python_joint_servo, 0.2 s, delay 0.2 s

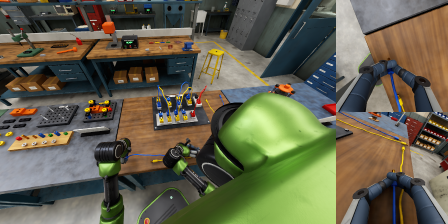R joints -11 -34 131 -54 -89 170, 211 -385 20, -43 -79 -44, -89 27 38, 0, tips 0 -6 142, 12 -2 142, -12 15 148. L joints -34 5 128 5 -96 160, 429 -1 82, 8 14 -99, 59 -80 -6, 0, tips 0 8 145, 12 1 143, -12 -14 147. Torso joints 589. Base. Head -38 48. Camera 94 -49 732, 52 -41 -75, -61 -79 0
right.servo_j([-0.195, -0.592, 2.292, -0.947, -1.559, 2.964])
right.gripper.move(0.000)
right.move_thumb(0.000, -0.006, 0.142)
right.move_index(0.012, -0.002, 0.142)
right.move_middle(-0.012, 0.015, 0.148)
left.servo_j([-0.597, 0.093, 2.232, 0.091, -1.680, 2.788])
left.gripper.move(0.000)
left.move_thumb(0.000, 0.008, 0.145)
left.move_index(0.012, 0.001, 0.143)
left.move_middle(-0.012, -0.014, 0.147)
torso.move(0.589)
base.move(0.000, 0.000, 0.000)
head.move(-0.659, 0.845)

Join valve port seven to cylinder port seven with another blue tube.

right.servo_j([-0.196, -0.583, 2.397, -0.949, -1.626, 2.872])
right.move_thumb(0.000, 0.001, 0.140)
right.move_index(0.012, -0.003, 0.142)
right.move_middle(-0.012, -0.005, 0.140)
left.move_thumb(0.000, -0.001, 0.141)
left.move_index(0.012, 0.004, 0.141)
left.move_middle(-0.012, 0.004, 0.139)
head.move(-0.657, 0.845)
